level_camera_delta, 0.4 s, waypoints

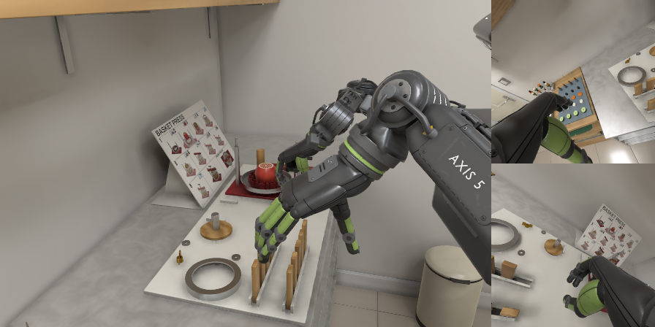R 108 459 930, -1 100 1, -86 -1 51, 22, tips 15 28 124, 24 65 125, 6 65 125, -10 40 66, -21 39 60. L 75 309 441, 1 100 1, 100 0 -9, 96, tips 15 12 123, 21 -106 124, 4 -106 125, -13 -107 122, -28 -104 102. Base. Camera 626, -1 39 92, 100 4 0

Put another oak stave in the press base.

R521536404499476499499t500500500i500500500m500500500r500500500l500500500 L500500499 B500500500
